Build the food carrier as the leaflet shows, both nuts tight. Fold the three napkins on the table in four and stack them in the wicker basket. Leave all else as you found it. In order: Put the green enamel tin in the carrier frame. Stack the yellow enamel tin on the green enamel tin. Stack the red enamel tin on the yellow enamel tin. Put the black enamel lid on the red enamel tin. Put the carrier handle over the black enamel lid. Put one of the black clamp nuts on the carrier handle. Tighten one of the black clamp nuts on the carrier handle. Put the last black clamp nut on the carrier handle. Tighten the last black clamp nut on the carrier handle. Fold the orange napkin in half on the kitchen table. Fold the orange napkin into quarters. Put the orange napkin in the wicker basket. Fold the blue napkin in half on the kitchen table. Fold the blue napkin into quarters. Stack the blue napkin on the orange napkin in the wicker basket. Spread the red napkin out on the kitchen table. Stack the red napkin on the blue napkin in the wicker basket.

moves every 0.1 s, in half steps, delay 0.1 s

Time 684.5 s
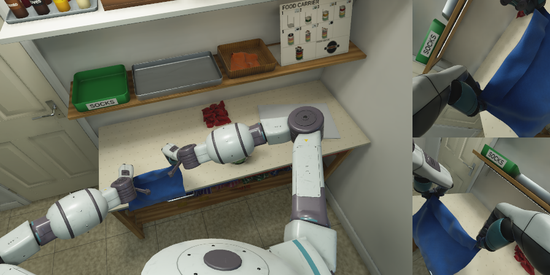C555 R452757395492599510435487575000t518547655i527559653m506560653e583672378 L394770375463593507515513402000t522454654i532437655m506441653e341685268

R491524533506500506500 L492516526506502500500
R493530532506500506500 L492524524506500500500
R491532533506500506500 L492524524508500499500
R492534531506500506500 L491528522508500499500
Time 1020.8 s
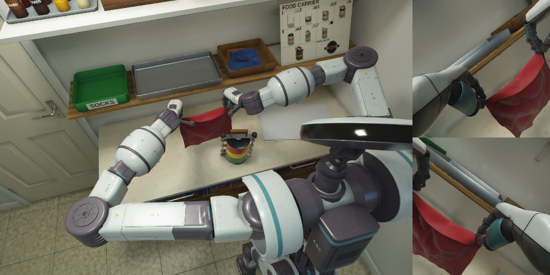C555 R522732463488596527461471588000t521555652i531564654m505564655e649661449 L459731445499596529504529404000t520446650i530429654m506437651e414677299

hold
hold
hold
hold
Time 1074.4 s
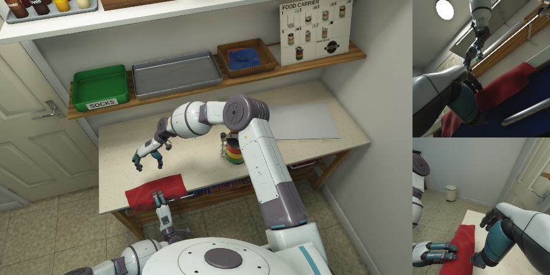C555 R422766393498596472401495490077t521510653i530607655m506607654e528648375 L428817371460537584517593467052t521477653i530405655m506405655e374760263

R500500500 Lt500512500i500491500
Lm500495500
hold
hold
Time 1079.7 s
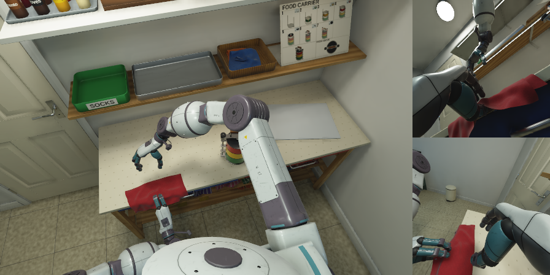C555 R422766394498596472401495490077t521510653i530607655m506607654e528649375 L429809366460538583516593466020t521462653i530422654m506422655e371757260

L502500499t500498500i500502500m500502500
L502502499t500497500i500503500m500503500
L502504499t500499500i500503500m500501500
L499504498t500492498i500506498m500503499
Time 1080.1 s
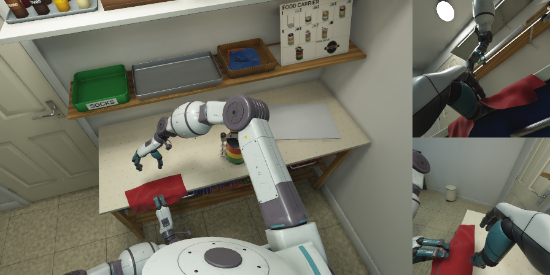C555 R422766394498596472401495490077t521510653i530607655m506607654e528649375 L430810366460538583516593466012t522459653i530426654m506426654e371758260

L499504498t501483494i500511496m500506497
L499504498t502476491i500516494m500508496
L502502499
Lt502485494i499511496m500503499
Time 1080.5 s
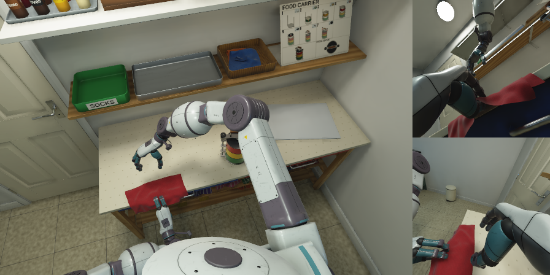C555 R422766394498596472401495490077t521510653i530607655m506607654e528649375 L430810366460538583516593466000t522449650i530431653m506432651e371758260

Lt502485494i499512496m500502500
hold
Lt503484494i499513495m500503499
Lt502483494i499513495
hold
Li500514495m501503500
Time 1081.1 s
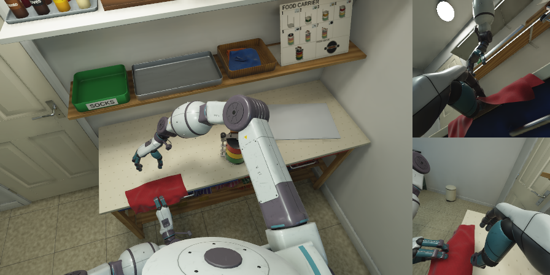C555 R422766394498596472401495490077t521510653i530607655m506607654e528649375 L430810366460538583516593466000t521448651i530431654m506433651e371758260

Lt503483493m501504499
Li499515494
Lt502482493
Li499515494m500504499
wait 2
L500498500t503481492i499516494
L500492500m500504498
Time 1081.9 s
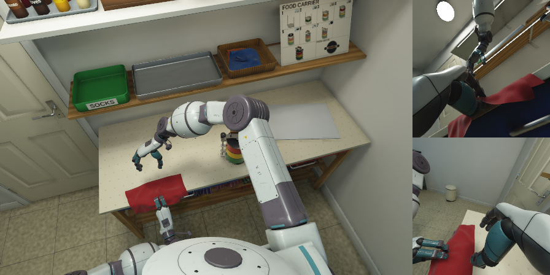C555 R422766394498596472401495490077t521510653i530607655m506607654e528649375 L430810366460538583516593466000t522449651i530431654m506434652e371758260

L500486500
L500480500
L498476501
L498476501499500498500e488486502
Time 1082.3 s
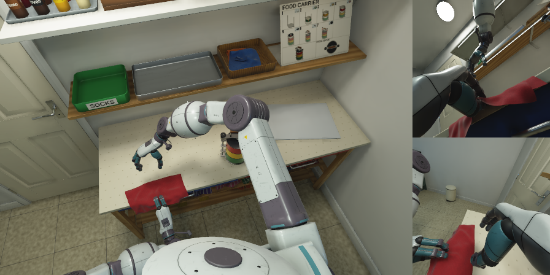C555 R422766394498596472401495490077t521510653i530607655m506607654e528649375 L430808366460538583516593466000t521449651i530432654m506435652e370757260

L496476501497500499500
L495476504496500499500
L495480504
L497486503
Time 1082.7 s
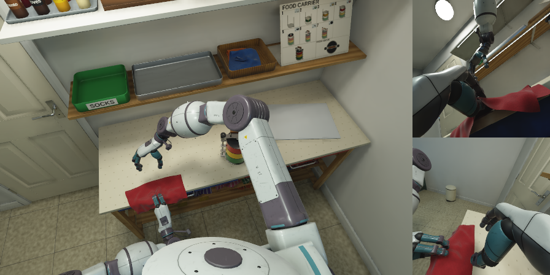C555 R422766394498596472401495490077t521510653i530607655m506607654e528649375 L429803366460540583517592464000t521449651i530432654m506435652e367754260

L498492501499500498500
hold
hold
hold
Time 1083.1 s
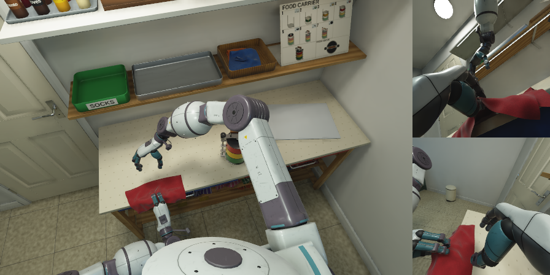C555 R422766394498596472401495490077t521510653i530607655m506607654e528649375 L429800367460541582518591464000t521449651i530432654m506435652e366753259

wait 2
L499494503498500501500
L497486503497500499500
L495476504495500498500
L495470504495502498500
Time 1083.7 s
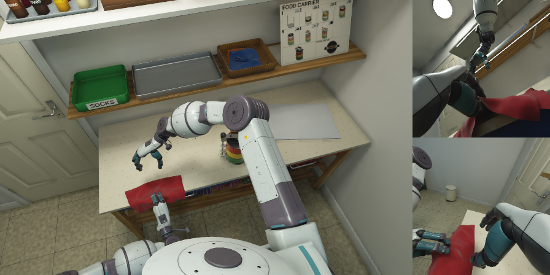C555 R422766394498596472401495490077t521510653i530607655m506607654e528648375 L428799367460542582518591463000t521449651i530432654m506435652e366752259

L496466506495502498500e482476502
L496466506495502498500e482476504
L496466506495502498500e484478502
L496468506495500498500
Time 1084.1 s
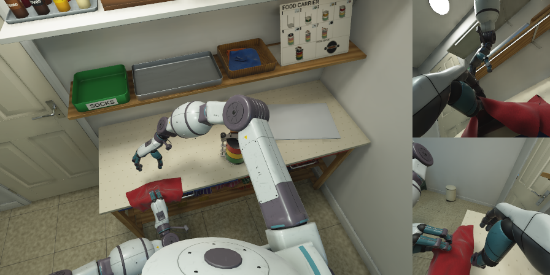C555 R422766394498596472401495490077t521510653i530607655m506607654e528648375 L428793368462546581520589459000t521449651i530432654m506435652e362748259

L496466506495500498500
L496466506495502498500
L495468504495502498500
L498468505495502498500
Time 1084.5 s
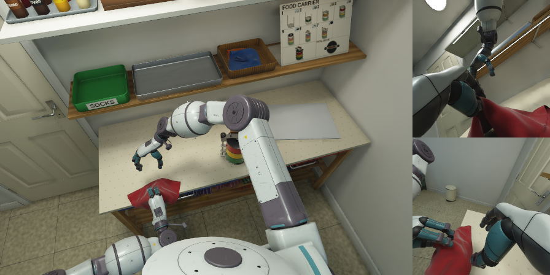C555 R422766394498596472401495490077t521510653i530607655m506607654e528649375 L427787369463549579521587456000t521449651i530432654m506435652e359744258

L498466505495500498500e486478503
L496466506495500498500e487478505
L495468504495500498500e488478502
L495468504495500498500
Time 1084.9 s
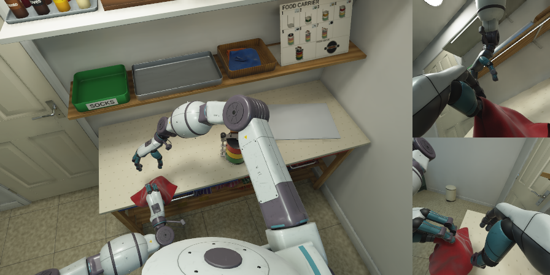C555 R422766394498596472401495490077t521510653i530607655m506607654e528648374 L426779370465553577522585452000t521449651i530432654m506435652e356740259

L498464505495502498500
L498468505493502498500
L498468505495500498500
L498466505495500498500
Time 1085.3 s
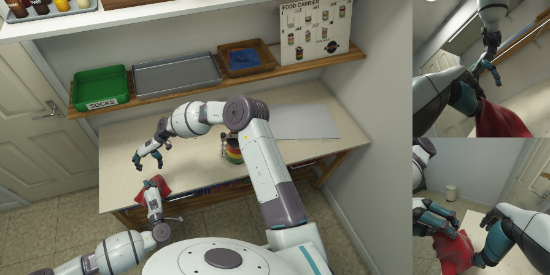C555 R422766394498596472401495490077t521510653i530607655m506607654e528649374 L425772371467557575523582448000t521449651i530432654m506435652e354736258

L497468503495502498500
L497468503495502498500e489478504
L497474503
L499480503497500499500
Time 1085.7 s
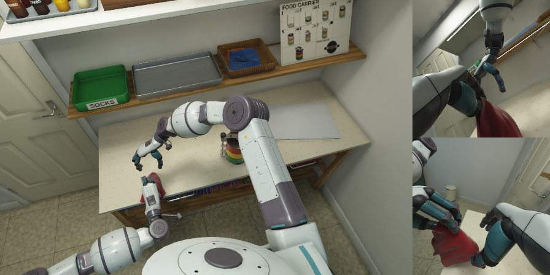C555 R422766394498596472401495490077t521510653i530607655m506607654e528649374 L425765372468561573524580445000t521449651i530432654m506435652e352732258

hold
L500496500
hold
hold
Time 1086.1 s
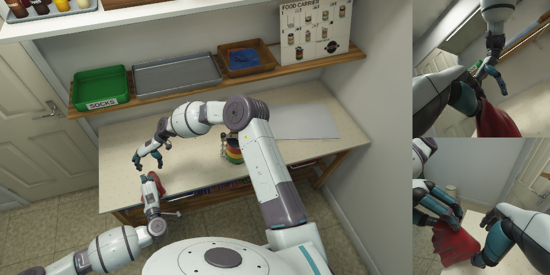C555 R422766394498596472401495490077t521510653i530607655m506607654e528649375 L425763372469562572525579444000t521449651i530432654m506435652e351730259

hold
hold
hold
hold
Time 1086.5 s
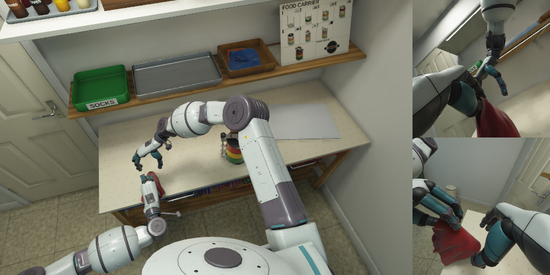C555 R422766394498596472401495490077t521510653i530607655m506607654e528649375 L425763372469561572525579444000t521449651i530432654m506435652e351730259

hold
hold
hold
hold
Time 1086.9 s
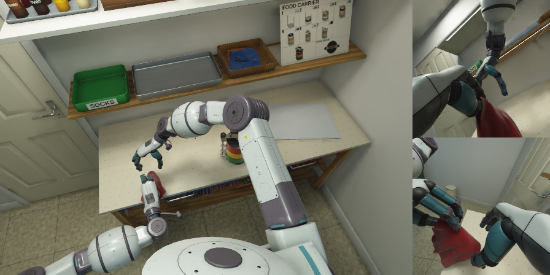C555 R422766394498596472401495490077t521510653i530607655m506607654e528649375 L425763372469561572525579444000t521449651i530432654m506435652e351730259

hold
hold
hold
hold
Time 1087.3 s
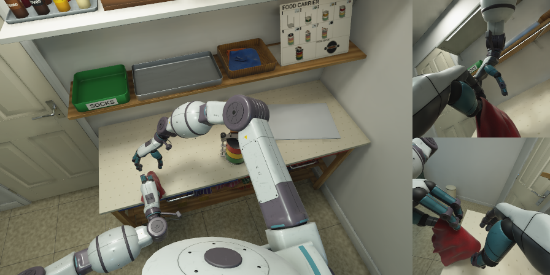C555 R422766394498596472401495490077t521510653i530607655m506607654e528649375 L425763372469561572525579444000t521449651i530432654m506435652e351730259

hold
hold
hold
hold
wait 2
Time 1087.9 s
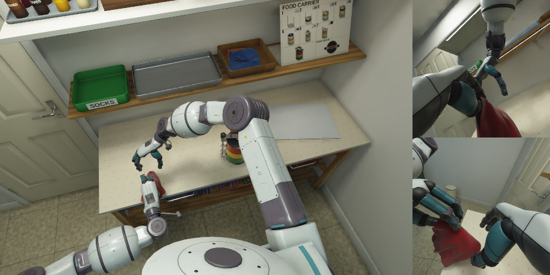C555 R422766394498596472401495490077t521510653i530607655m506607654e528649375 L425763372469561572525579444000t521449651i530432654m506435652e351730259

hold
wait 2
R499506498
R499512496e504516505
R496520495e506522506
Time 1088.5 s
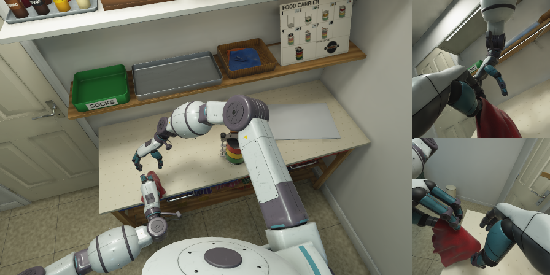C555 R422766394498596472401495490077t521510653i530607655m506607654e528649375 L425763372469561572525579444000t521449651i530432654m506435652e351730259

R496522495e505526507
R497528492e503528508
R495526493e505528507
R497528492e505530507
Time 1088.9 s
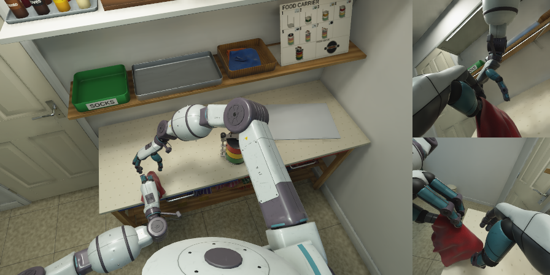C555 R421771393498596472401495490077t521510653i530607655m506607654e529654376 L425763372469561572525579444000t521449651i530432654m506435652e351730259

R495524493500500500500e504528505
R496524495e504528505
R497528492e506530506
R498522494e504524505
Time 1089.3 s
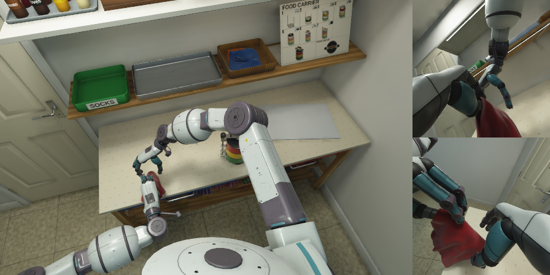C555 R421776391498596472401495490077t521510653i530607655m506607654e530660377 L425763372468561572525579444000t521449651i530432654m506435652e351730259

R499514496e503518503
R497506499
hold
hold
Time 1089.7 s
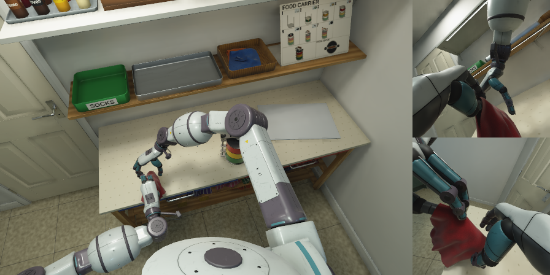C555 R420780390498596472401495490077t521510653i530607655m506607654e530664378 L425763372468561572525579444000t521449651i530432654m506435652e351730259

Rt500503500i500498500m500498500
Rt500506500i500495500m500495500
hold
Rt500505500i500495500m500495500
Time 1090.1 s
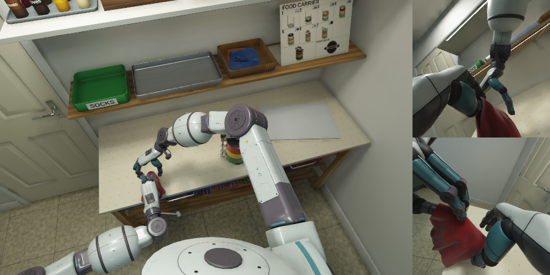C555 R420780390498596472401495490073t521512653i530605655m506605655e530664378 L425763372469561572525579444000t521449651i530432654m506435652e351730259

Rt500504500i500495500m500495500
Ri500495500m500495500
Rt500503500i500495500m500495500
Rt500504500i500495500m500495500
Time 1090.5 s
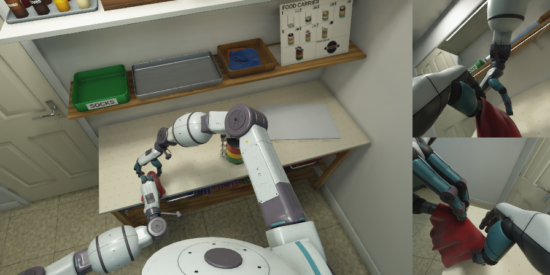C555 R420780390498596472401495490061t522517653i530598655m506599655e530664378 L425763372469561572525579444000t521449651i530432654m506435652e351730259

Ri500495500m500495500
Rt500504500i500495500m500495500
Rt500504500i500495500m500495500
Rt500504500i500495500m500495500
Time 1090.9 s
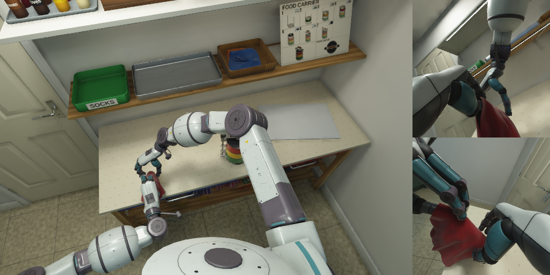C555 R420780390498596472401495490051t522521653i530592655m506593655e530664378 L425763372469561572525579444000t521449651i530432654m506435652e351730259

Rt500504500i500495500m500495500
Rt500504500i500495500m500495500
Rt500504500i500495500m500495500
Rt500504500i500495500m500495500
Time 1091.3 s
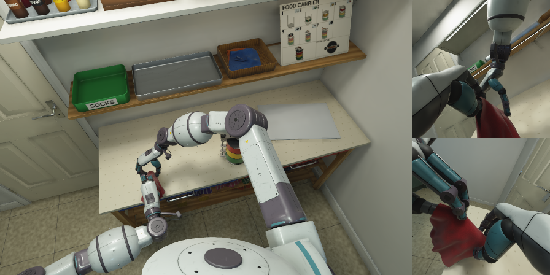C555 R420780390498596472401495490041t522526653i530586655m506587655e530664378 L425763372469561572525579444000t521449651i530432654m506435652e351730259

Rt500505500i500495500m500495500
Rt500505500i500495500m500495500
Rt499505500i500495500m500495500
Rt499505500i500494500m500495500
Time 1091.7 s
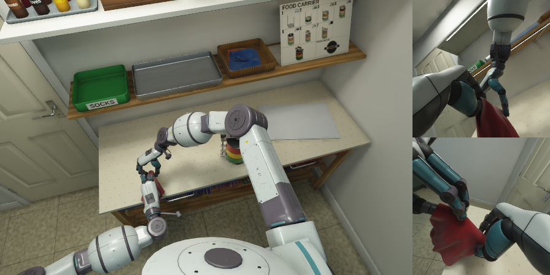C555 R420780390498596472401495490031t522530653i530581655m506581655e530664378 L425763372469561572525579444000t521449651i530432654m506435652e351730259

Rt500505500i500494500m500495500
Rt500505500i500494500m500495500
Rt500505500i500494500m500495500
Rt500505500i500494500m500495500
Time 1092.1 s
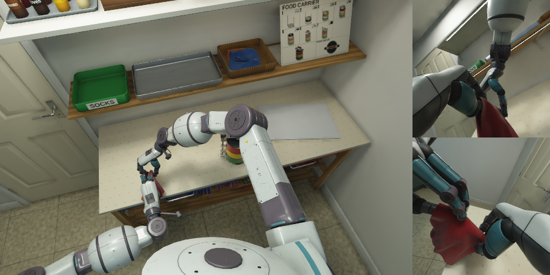C555 R420780390498596472401495490017t521537653i530573655m506574655e530664378 L425763372469561572525579444000t521449651i530432654m506435652e351730259

Rt500505500i500494500m500495500
Rt500505500i500494500m500495500
Rt500505500i500493500m500495500
Rt500506500i500494499m500494500
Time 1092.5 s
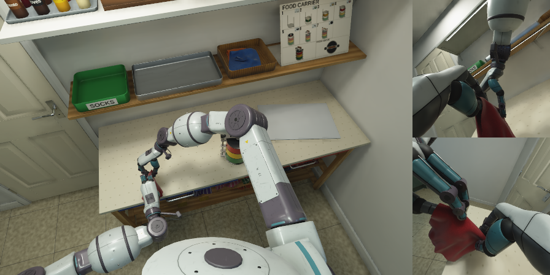C555 R420780390498596472401495490006t522542654i530567655m506569655e530664378 L425763372469561572525579444000t521449651i530432654m506435652e351730259

Rt500506500m500494500
Rt500503499i500496499m500497499
Rt501514496i499491497m500495497
Rt502524492i499485494m500492496
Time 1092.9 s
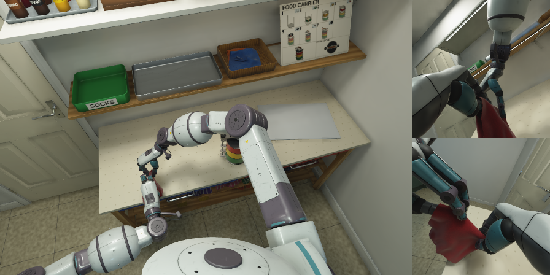C555 R420780390498596472401495490001t521543655i530563655m506564656e530664378 L425763372469561572525579444000t521449651i530432654m506435652e351730259

Rt503531488i499480491m501490494
Rm501490495
hold
hold
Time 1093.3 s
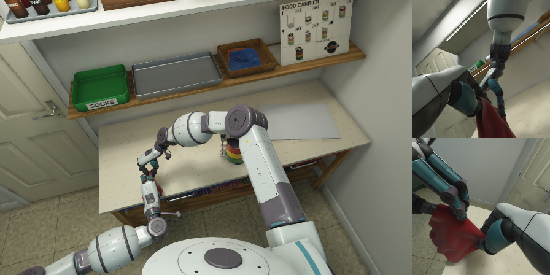C555 R420780390498596472401495490000t520544654i526564655m506564655e530664378 L425763372469561572525579444000t521449651i530432654m506435652e351730259

hold
hold
hold
hold
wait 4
